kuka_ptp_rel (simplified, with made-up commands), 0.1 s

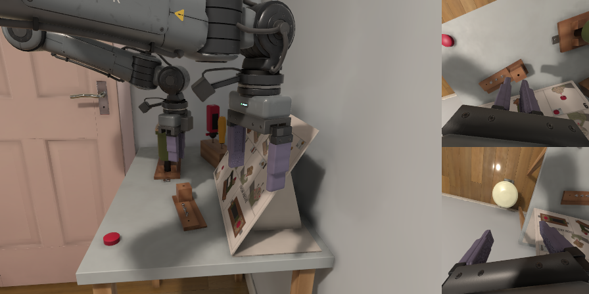R joints -31 2 -3 120 6 -89 -2, 253 -240 239, 0 0 -100, 0 100 0, 94. L joints -17 12 -27 98 -9 -77 -15, 265 129 145, 0 1 -100, 80 60 1, 21. Torso joints 731. Base. Camera -11 -576 414, 49 82 -31, 86 -51 2

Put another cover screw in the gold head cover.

L: PTP_REL {A1 2.57, A2 -0.44, A3 -4.46, A4 -3.98, A5 1.79, A6 1.70, A7 0.79}
